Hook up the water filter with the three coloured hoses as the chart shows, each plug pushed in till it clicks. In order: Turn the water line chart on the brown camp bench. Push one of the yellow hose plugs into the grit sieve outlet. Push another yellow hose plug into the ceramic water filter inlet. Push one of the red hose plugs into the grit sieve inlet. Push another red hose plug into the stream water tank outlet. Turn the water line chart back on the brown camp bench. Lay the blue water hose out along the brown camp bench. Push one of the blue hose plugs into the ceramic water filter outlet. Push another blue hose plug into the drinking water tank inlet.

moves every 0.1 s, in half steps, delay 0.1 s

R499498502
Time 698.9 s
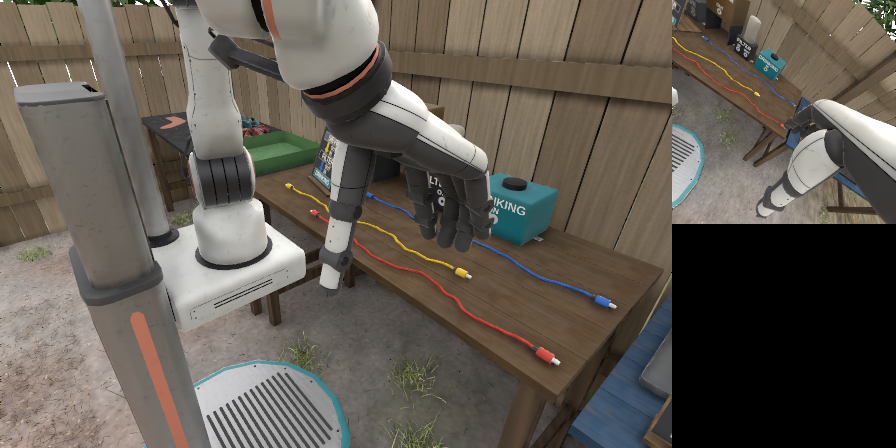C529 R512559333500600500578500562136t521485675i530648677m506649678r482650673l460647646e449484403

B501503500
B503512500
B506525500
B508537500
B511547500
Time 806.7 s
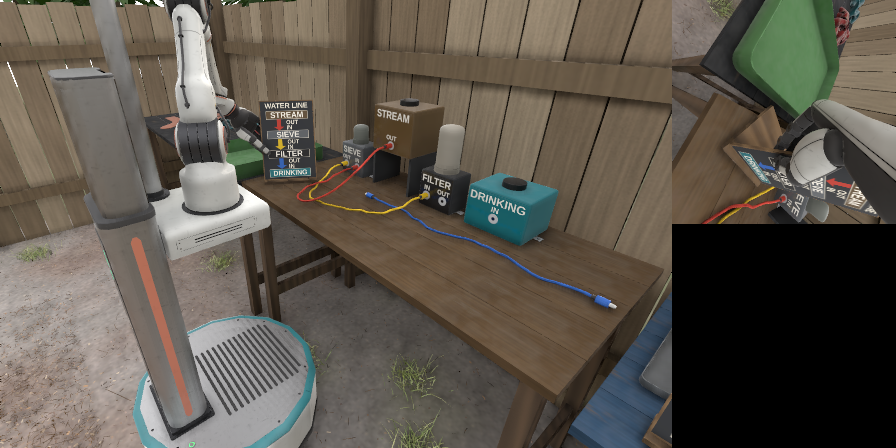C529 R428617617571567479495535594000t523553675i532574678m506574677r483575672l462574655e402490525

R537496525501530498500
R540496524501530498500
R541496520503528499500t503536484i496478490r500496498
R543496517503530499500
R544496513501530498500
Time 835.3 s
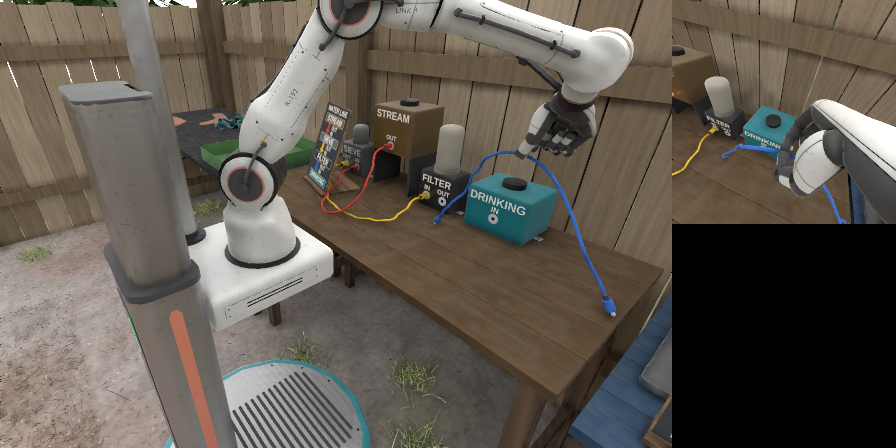C529 R609573457472590532575500566000t525556655i527577657m509564589r486562579l469560572e503495421

R458498475
R448500469
R439500464
R433502457
R429504456
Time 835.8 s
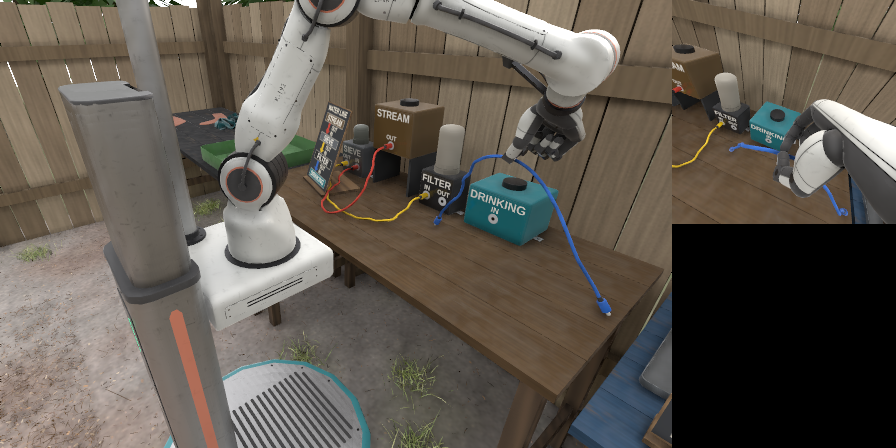C529 R596574449472591532575500566000t525556655i527577657m509564589r486562579l469560572e492489419

R432506454
R436516456
R439530459
R443544463
R451552466
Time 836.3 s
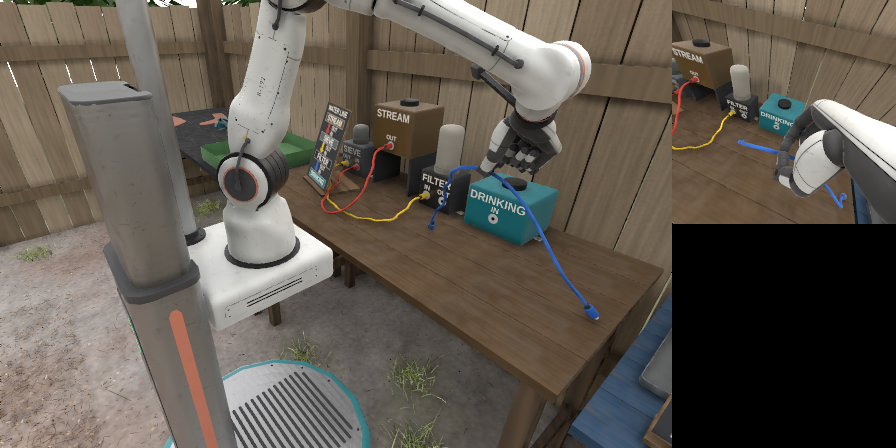C529 R579579437473591532576499566000t525556655i527577657m509564589r486562579l469560572e481485418

R458560469
R461564472497498501500
R463568473t500509495i501491495
R466566476t500508496i501492496
R468570477t500507496i501493496
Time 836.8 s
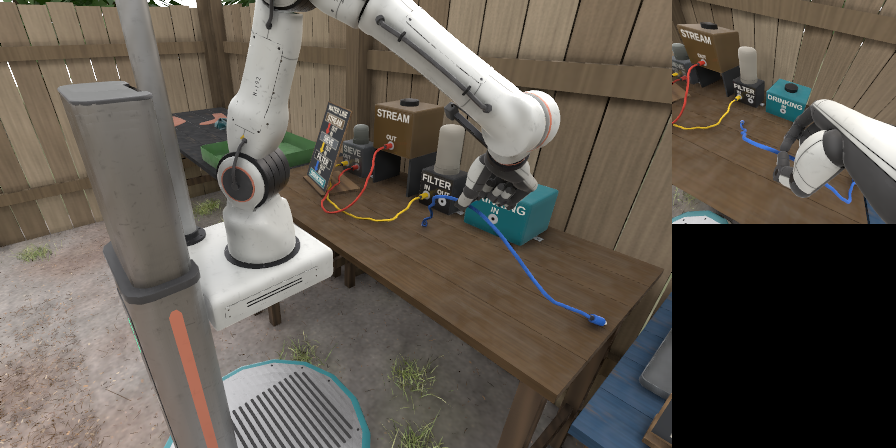C529 R568596429472591532575500566000t525556655i526577657m509564589r486562579l469560572e482486415

R470570478t500506497i501494497
R473570481t500505497i501495497
R475572482t500506497i501494497
R477572482t500507496i501493496
R478572485t501509496i502492496
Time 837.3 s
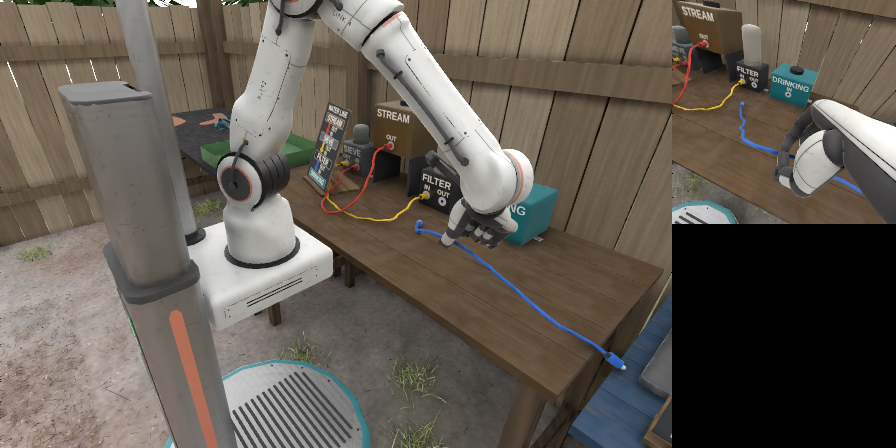C529 R561616424471590532575500566000t525556655i526577657m509564589r486562579l469560572e490489409

R482574486t501510495i502491495
R485576490t501511495i502490495
R488576491i502489494
R490576492t501511494
R492568493
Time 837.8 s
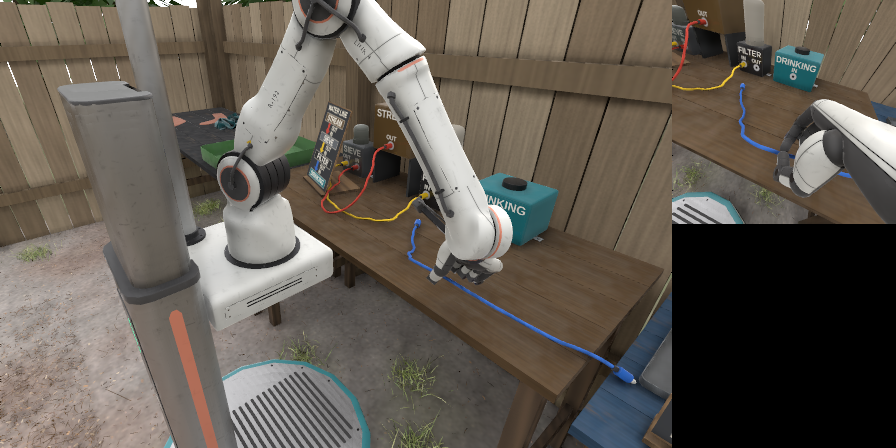C529 R557637421471590532575500566000t525556655i527577657m509564589r486562579l469560572e501498401

R493556495
R496538499
R497524501
R497510501
Rt500508496i501492496
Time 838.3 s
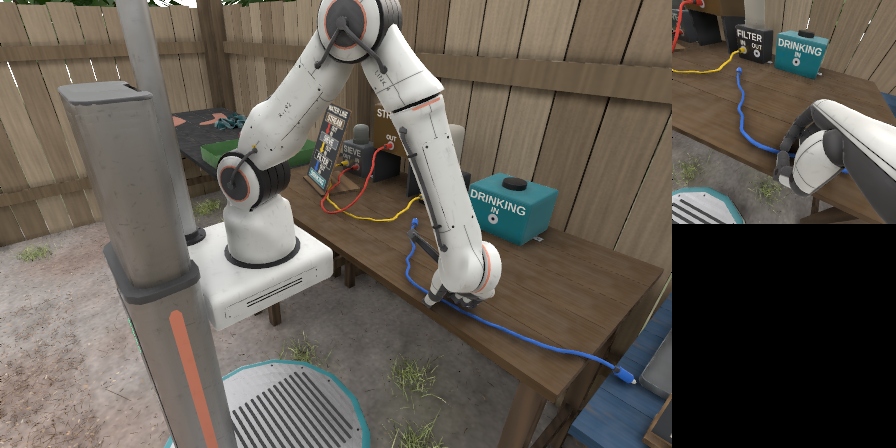C529 R556649420471590532575501566000t525556655i527577657m509564589r486562579l469560572e507503398

Rt499505497i500494497
Rt500505497
hold
hold
hold
R501500503
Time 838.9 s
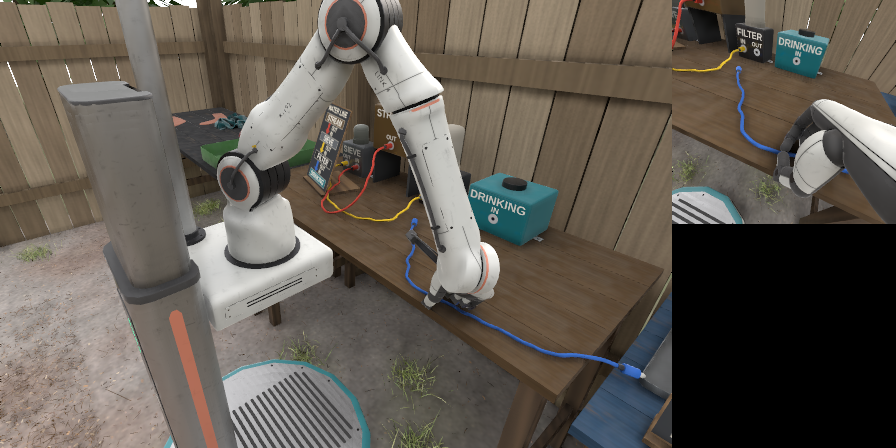C529 R556649420472591531575500566000t525555655i526577657m509564589r486562579l469560572e507503398

hold
hold
R498498499
hold
Rt500505497i501496497m500500501r500499501l501499501
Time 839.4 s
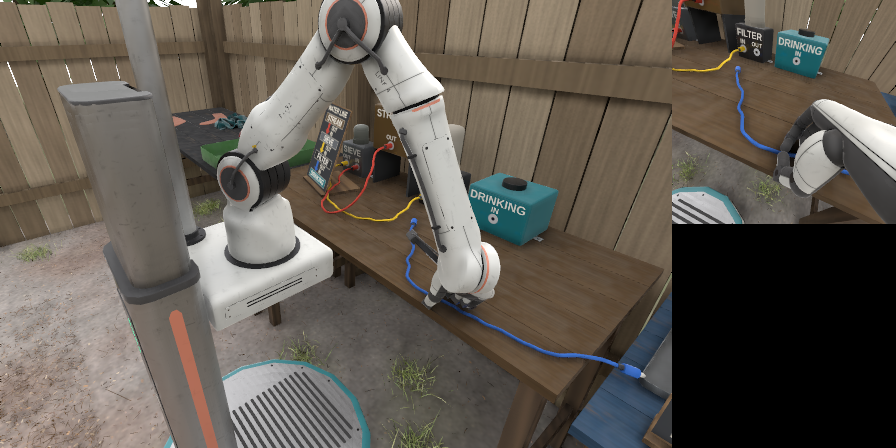C529 R556649420472591531575500566000t525555655i526577657m509564589r486562579l469560572e507503398

Rt500499499i500502499m500497505r500499502l502497504
Rt500493499i499508499m500498513r500498507l501498506
Rt500490500i499510500m500499509r500498508l501498507
Rm500500505l500499505
Rm500500503
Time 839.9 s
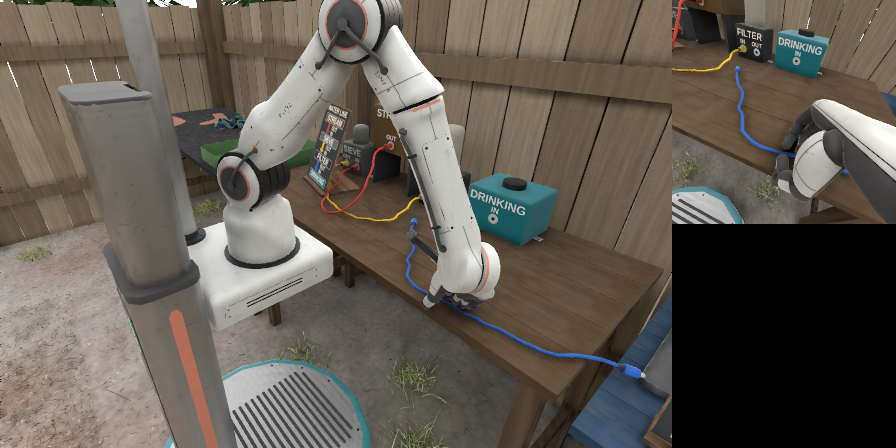C529 R556649420472591531575500566006t525547654i525587657m509562600r486559588l470556580e507503398

Rr500500503l500500502
Rm499500503l500500502
Rt500496500i499504500m499500503r500500503l501500502
R499494502r500499502l501500502
R499484502t499496500i499504500r500499502
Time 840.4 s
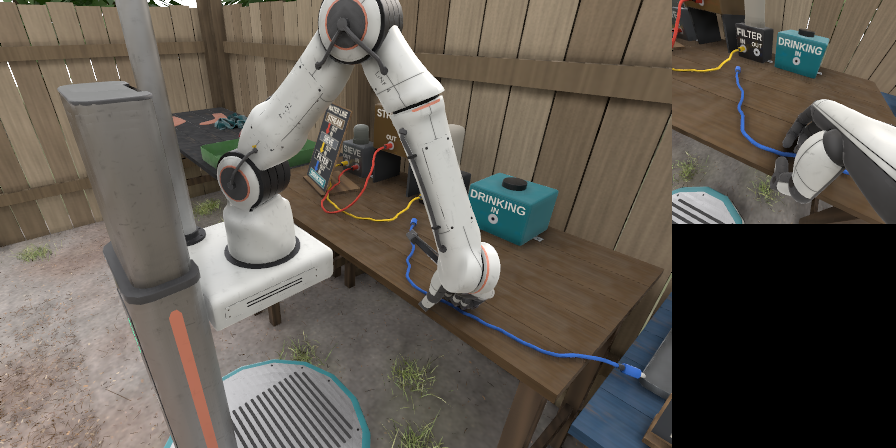C529 R556648420472591531575500566012t525542654i525591657m509561605r486558592l470556583e507502398

R497472501l500499501
R497458501t500498500
R497448501t500499500
R502446518496506505500r500500501
R505448547487514510500
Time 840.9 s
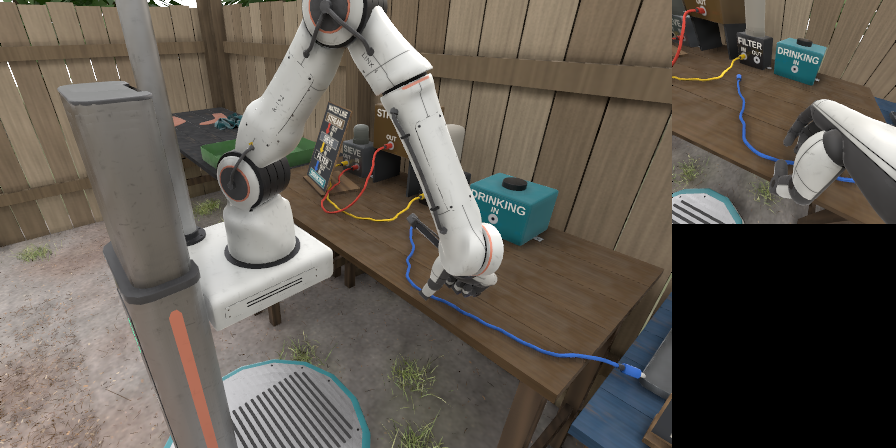C529 R556637421472591531576502565016t524540654i524593657m508561605r486557593l469555584e499496403

R505458571482520514500
R505474581480524514500
R504488585480530512500
R503492587482532508500
R502492589486532503500
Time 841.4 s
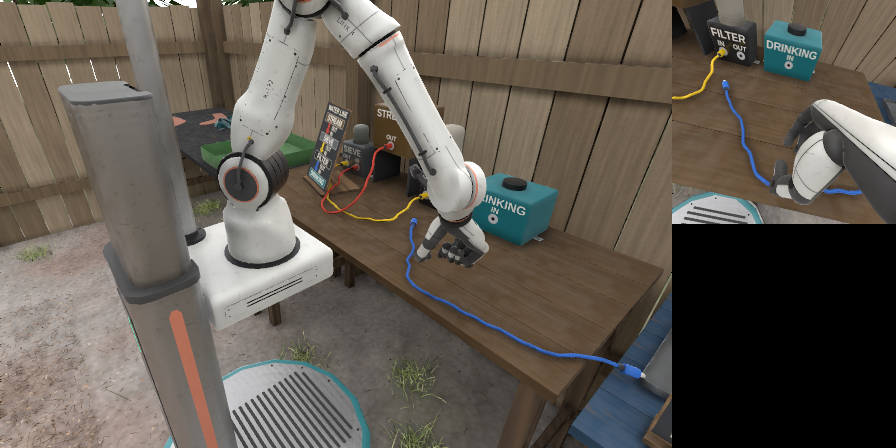C529 R557631442466592521588522542016t524540654i524593657m508561605r486557594l469555584e486487420

R501492592489534500500
R499494592490534498500
R499494592493532495500
R500496590498530493500
R501498586501530492500
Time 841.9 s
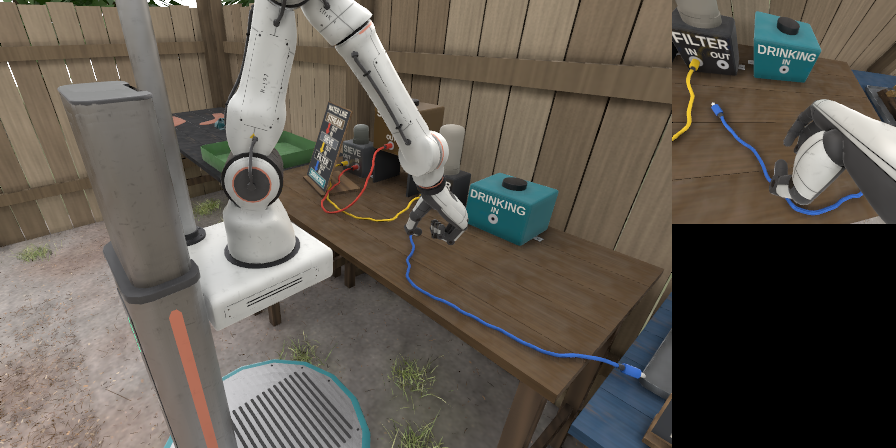C529 R558630466475594523597523513016t524540654i524593657m508561605r486557594l469555584e478484430

R500502584504530491500
R499504581507528488500
R498506572509528487500
R497504563511524487500
R498500555511520487500
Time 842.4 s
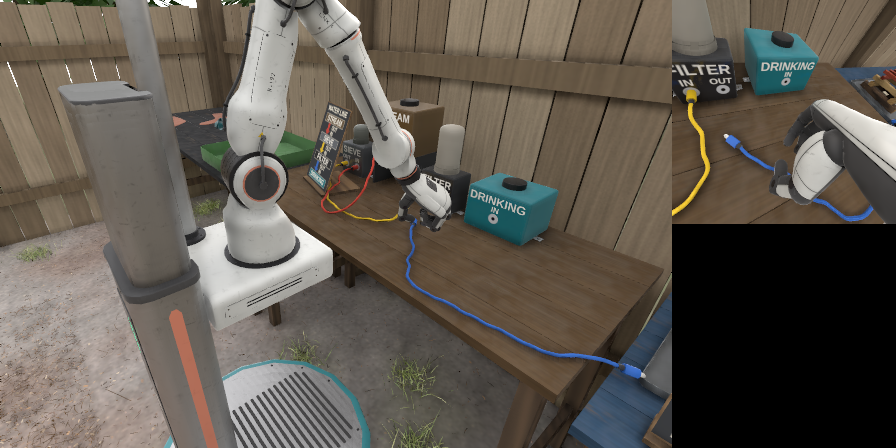C529 R559633487492594532599512488016t524540654i524593657m508561605r486557594l469555584e478485437

R496504554514520486500
R494508560517522485500
R491512563519520484500
R491516557521516485500
R490520541518510488500
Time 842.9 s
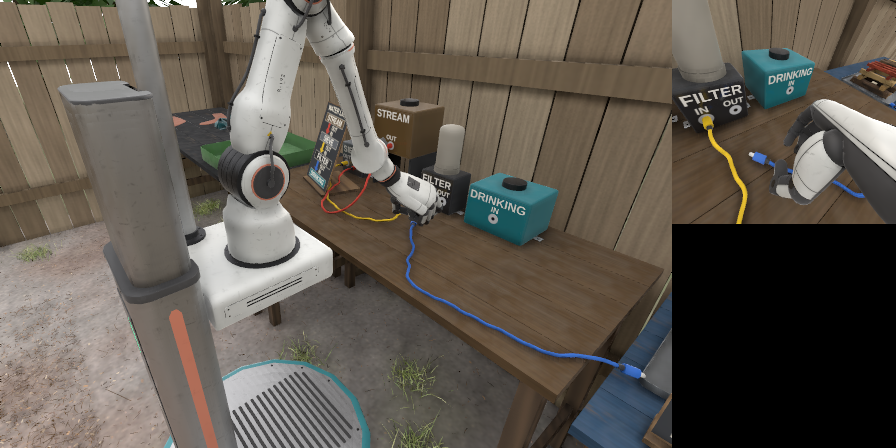C529 R558635503512588545596501472016t524540654i524593657m508561605r486557594l469555584e482488448

R491524524513504494500
R493520512508502497500
R499512504
R500504500
hold
